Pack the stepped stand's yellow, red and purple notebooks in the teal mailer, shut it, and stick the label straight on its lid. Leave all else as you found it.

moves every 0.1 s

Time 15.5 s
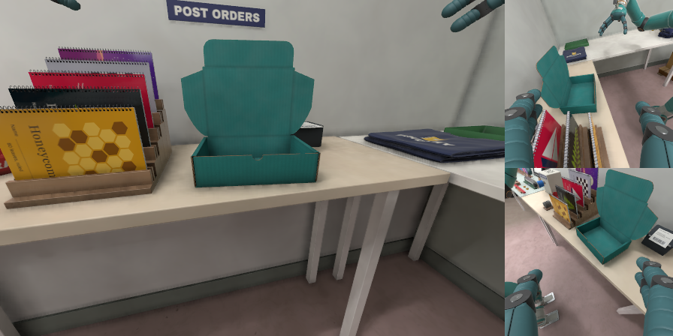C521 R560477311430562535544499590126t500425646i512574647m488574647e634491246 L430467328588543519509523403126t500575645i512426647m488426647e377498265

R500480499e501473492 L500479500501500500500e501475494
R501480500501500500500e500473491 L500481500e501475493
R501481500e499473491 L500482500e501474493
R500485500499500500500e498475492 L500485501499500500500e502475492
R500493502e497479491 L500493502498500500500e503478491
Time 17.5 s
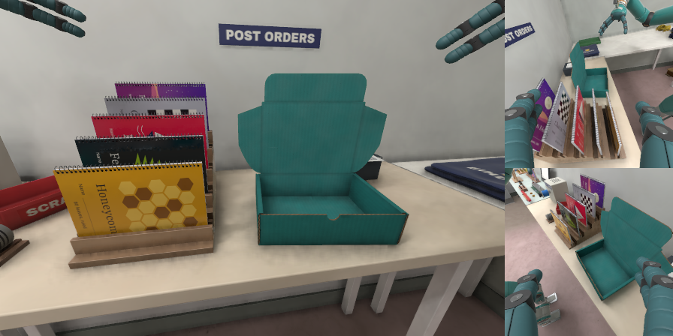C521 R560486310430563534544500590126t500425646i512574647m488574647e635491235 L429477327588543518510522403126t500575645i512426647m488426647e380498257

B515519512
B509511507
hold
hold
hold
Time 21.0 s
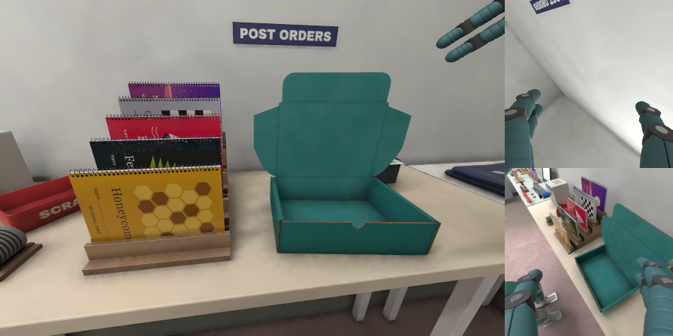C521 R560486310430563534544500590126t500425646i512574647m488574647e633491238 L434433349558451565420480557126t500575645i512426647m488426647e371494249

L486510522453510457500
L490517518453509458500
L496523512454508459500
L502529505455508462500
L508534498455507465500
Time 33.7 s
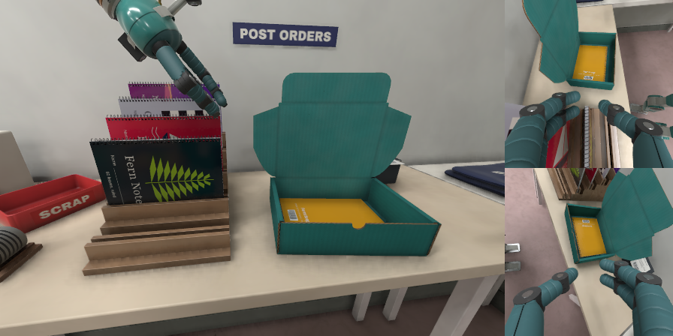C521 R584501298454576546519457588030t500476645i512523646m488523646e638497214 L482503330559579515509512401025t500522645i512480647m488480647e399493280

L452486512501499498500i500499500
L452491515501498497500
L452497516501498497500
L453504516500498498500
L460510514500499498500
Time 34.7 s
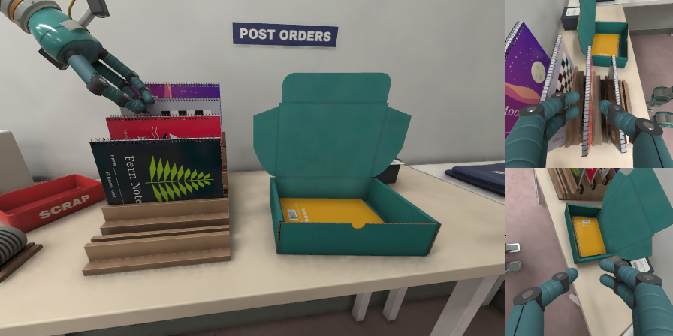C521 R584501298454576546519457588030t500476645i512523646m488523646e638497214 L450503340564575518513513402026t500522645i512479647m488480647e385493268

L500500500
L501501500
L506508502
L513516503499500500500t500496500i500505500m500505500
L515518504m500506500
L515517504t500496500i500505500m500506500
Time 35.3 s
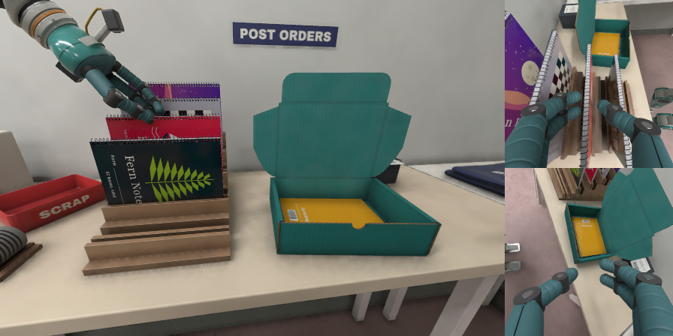C521 R584501298454576546519457588030t500476645i512523646m488523646e638497214 L455509342564575517513512402020t500519645i512482647m488483647e387495270

L514517503t500496501i500506500m500506500
L513515503t500496501i500506500m500506500
L508509502t500495500i500506500m500506500
Lt500494500i500506500m500506500
Lt500494500i500506500m500506500
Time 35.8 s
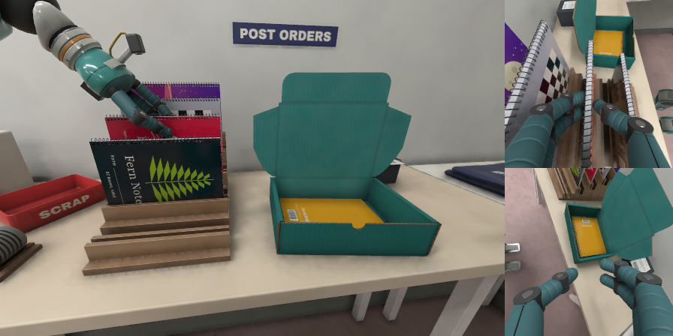C521 R584501298454576546519457588030t500476645i512523646m488523646e638497214 L460515343564575517513512402005t500513646i512490647m488491647e390499271

Lt500499499i500501499m500503499
L500498500t500490495i500508496m500508496
L500486501t500480489i500515492m500515492
L502472500t500474485i500520490m500520489
L512469498502500501500
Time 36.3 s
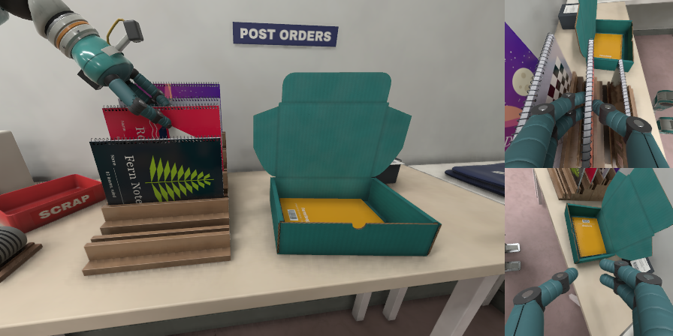C521 R584501298454576546519457588030t500476645i512523646m488523646e638497214 L460509343564575518513512402001t500511645i512492646m488493647e390496272

L526474495505501501500
L540485493507502501500
L550494492509502501500
L553499492510502502500
L554501491510503502500
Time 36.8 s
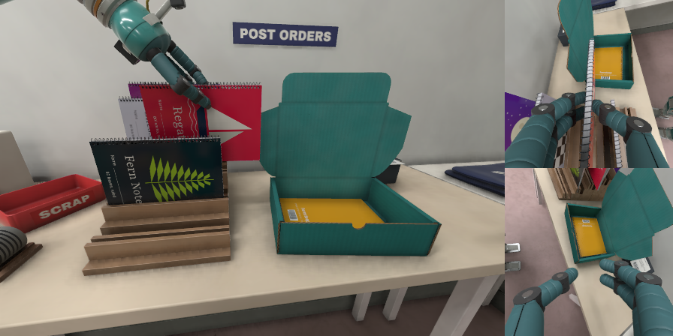C521 R584501298454576546519457588030t500476645i512523646m488523646e638497214 L482502340562574526510526404001t500511645i512492646m488493646e398495279

L553503491510503502500
L553504492510503501500
L553506492510503501500e529503512
L552509491510503501500
L551513491509503500500
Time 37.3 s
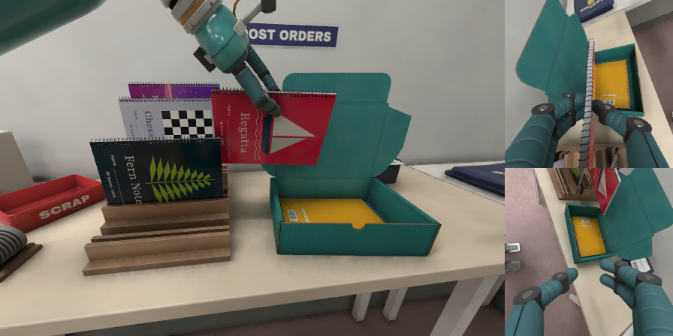C521 R584501298454576546519457588030t500476645i512523646m488523646e638497214 L512505335562570536503544410001t500511645i512492646m488493646e415497286

L550518490509503500500
L548521491509503499500
L546522491508503498500
L539522492506503498500
L530519493505502498500
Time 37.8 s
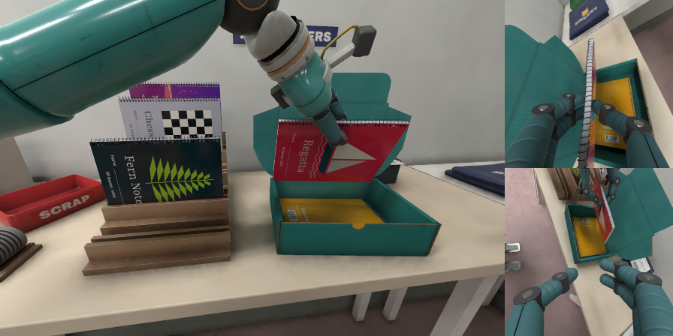C521 R584501298454576546519457588030t500476645i512523646m488523646e638497214 L537516331565563542499556417001t500511645i512492646m488493646e432505287

L516511496503501499500
L505503499
hold
hold
L499513503502500500500
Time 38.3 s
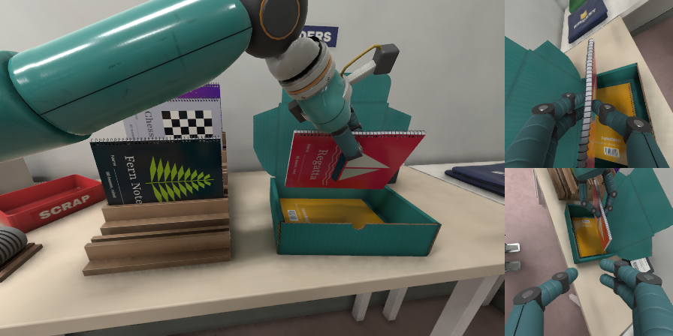C521 R584501298454576546519457588030t500476645i512523646m488523646e638497214 L542519330566561543499558419001t500511645i512492646m488493646e435508286

L499526505504500500500
L500532506505499500500e497515492
L500531507506499501500
L500528505507500501500
L500522502507500500500t500482490i500515493m500515492
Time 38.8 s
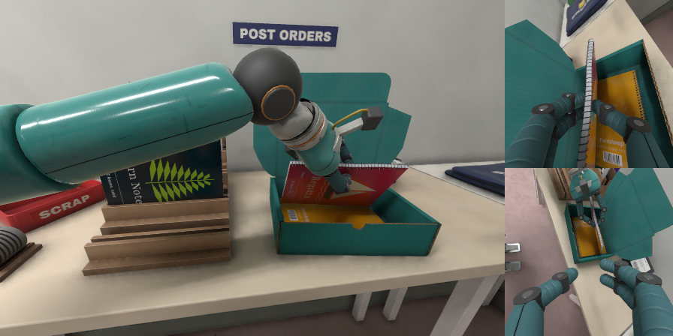C521 R584501298454576546519457588030t500476645i512523646m488523646e638497214 L542535333565557550499566425001t500511645i512492646m488493646e434515281

L500516500505500500500t500494497i500505498m500505498
L499512499t500501500i500499500m500499500
L499506499498500499500t500502500i500498500m500498500
L498503499494500499500t500502500i500496500m500497500
L498501500493500500500t500503500i500495500m500496500
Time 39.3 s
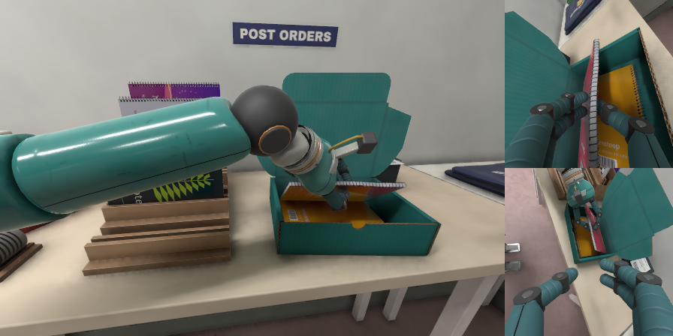C521 R584501298454576546519457588030t500476645i512523646m488523646e638497214 L541540333566556550499567425007t500514645i512490646m488491647e433519279

L498501500492500501500t500503499i500495500m500494499
L499503500489500501500t500513500i500488501m500486500
L500505500486499502500t500523499i500481500m500480500
L500508501484499503500t500524498i500483500m500483500
L500508501484499503500t500510499i500496500m500497500
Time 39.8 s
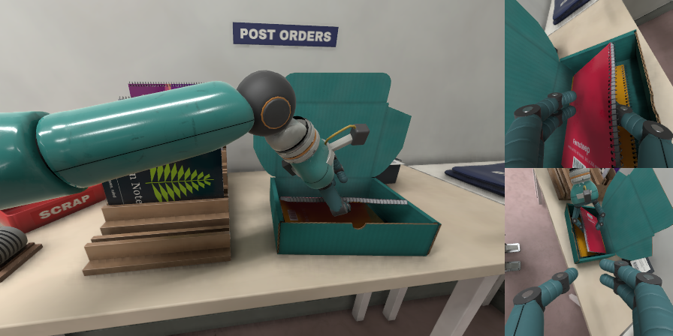C521 R584501298454576546519457588030t500476645i512523646m488523646e638497214 L541542333564567538499551414041t500533645i512475647m488474647e436514282

L500509502483498503500t500510499i500494500m500494500
L500509502483498504500t500515499i500487500m500487500
L500510502483499504500t500516499i500486500m500486500
L501510502483499503500t500508500i500493500m500493500
L501510500484499503500t500508500i500492500m500492500
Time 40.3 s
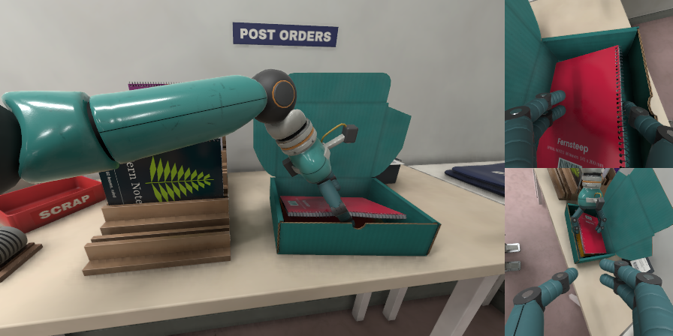C521 R584501298454576546519457588030t500476645i512523646m488523646e638497214 L541549333558580514499517402079t500556644i512459647m488459647e444509285

L500509498485500503500t500503500
L500509497486500503500t500494502
L500508496488500503500t500491502
L500505497t500491501
L500501500498500501500
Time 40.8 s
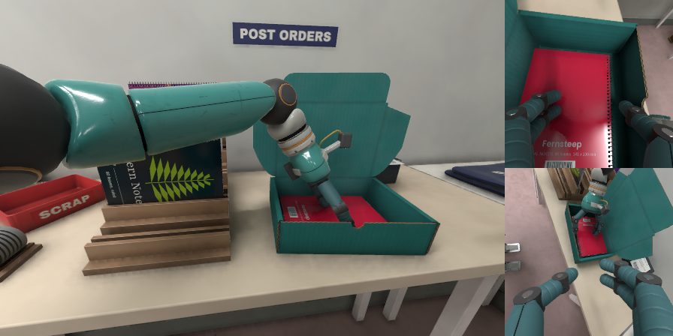C521 R584501298454576546519457588030t500476645i512523646m488523646e638497214 L541553332555584495499495400079t500550645i512454647m488453647e452506286

Lt500498500
L500502500500500500500
hold
L500499500
L500485500e496491505
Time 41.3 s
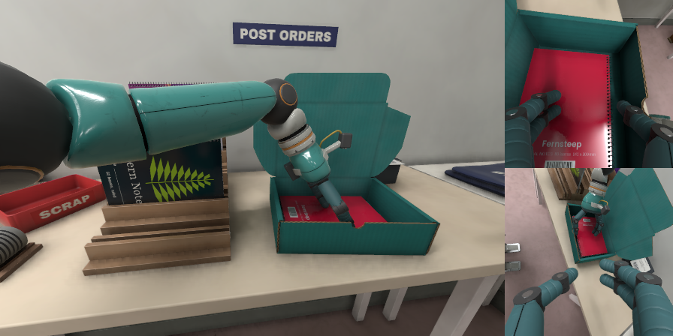C521 R584501298454576546519457588030t500476645i512523646m488523646e638497214 L541553332554584495499495400078t500548645i512454647m488453647e453506286

L498468501t500496500i500504500m500504500
L489458503501499500500t500489500i500512500m500512500
L479457504502499499500t500489500m500512500
L470458506503499498500t500489500i500512500m500512500
L464462508503499498500t500489500i500512500m500512500
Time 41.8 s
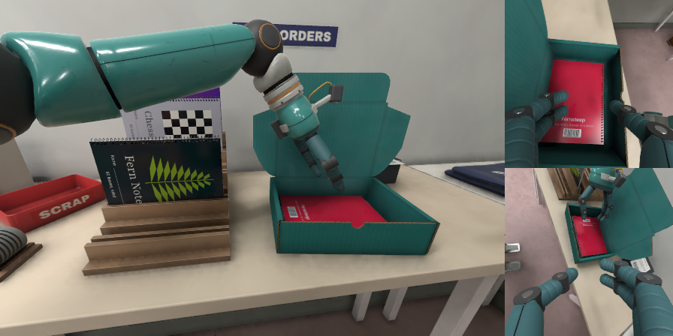C521 R584501298454576546519457588030t500476645i512523646m488523646e638497214 L533531333556583498500498400055t500537646i512465647m488465647e442499290

L461465509503498499500t500488500i500512500m500512500
L461465509503498499500i500507500m500507500
L461465510503499498500t500493498i500506498m500506498
L460467511504499498500t500497500i500504500m500503500
L460468512504498498500t500494499i500505499m500505499e469485497
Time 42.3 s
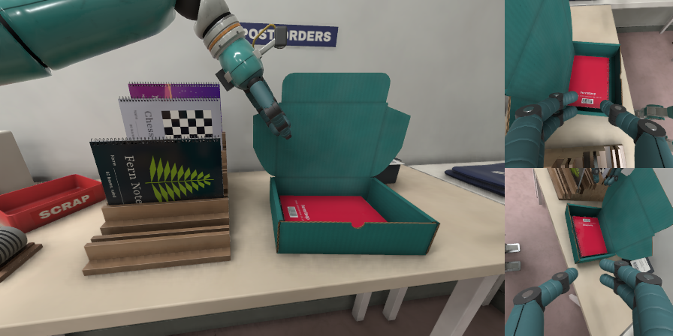C521 R584501298454576546519457588030t500476645i512523646m488523646e638497214 L513514338558582505503504400030t500524645i512477646m488477646e424493290

L460468513503498498500t500486495i500510497m500510497
L459468515503499498500t500498500i500502500m500501500
L459471516503499498500t500494499i500505499m500505499
L458473518503498497500t500507503i500495502m500496502
L457475520502498497500
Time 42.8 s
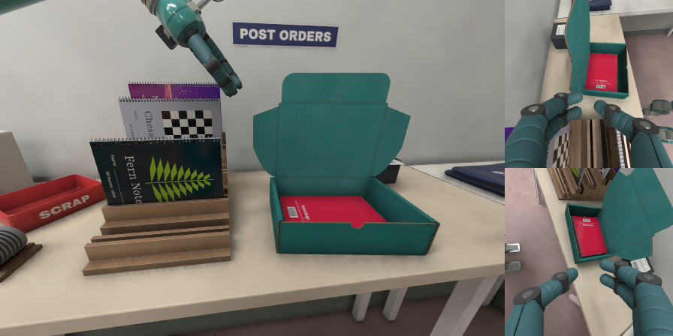C521 R584501298454576546519457588030t500476645i512523646m488523646e638497214 L488495347561578513507511401016t500516644i512483645m488483645e411485288

L457478522502498498500
L457481524502498498500
L456485525502499497500
L455489525501499497500
L454495526500498498500
